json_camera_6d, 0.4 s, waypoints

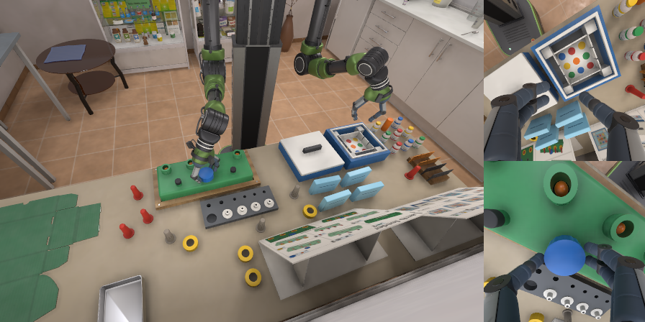R -140 50 884, -4 61 79, 61 -61 50, 59, tips 0 -39 145, 12 38 146, -12 38 147. L 508 -184 941, -4 63 78, 96 24 -15, 44, tips 0 31 145, 12 -30 147, -12 -30 147. Base. Camera 814, 4 -63 -78
{"right": {"position": [-0.140, 0.050, 0.884], "rotation": [-0.793, -0.498, 0.350, 0.608, -0.614, 0.503], "gripper": 0.059, "thumb": [0.000, -0.039, 0.145], "index": [0.012, 0.038, 0.146], "middle": [-0.012, 0.038, 0.147]}, "left": {"position": [0.508, -0.184, 0.941], "rotation": [0.283, -0.740, 0.610, 0.958, 0.244, -0.149], "gripper": 0.044, "thumb": [0.000, 0.031, 0.145], "index": [0.012, -0.030, 0.147], "middle": [-0.012, -0.030, 0.147]}, "base": [0.000, 0.000, 0.000]}

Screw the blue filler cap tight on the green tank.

{"right": {"position": [-0.141, 0.050, 0.882], "rotation": [-0.983, -0.165, 0.085, 0.182, -0.762, 0.622], "gripper": 0.053, "thumb": [0.000, -0.036, 0.145], "index": [0.012, 0.035, 0.147], "middle": [-0.012, 0.035, 0.147]}, "left": {"position": [0.508, -0.183, 0.941], "rotation": [0.283, -0.741, 0.609, 0.958, 0.244, -0.149], "gripper": 0.044, "thumb": [0.000, 0.031, 0.145], "index": [0.012, -0.031, 0.147], "middle": [-0.012, -0.031, 0.147]}, "base": [0.000, 0.000, 0.000]}
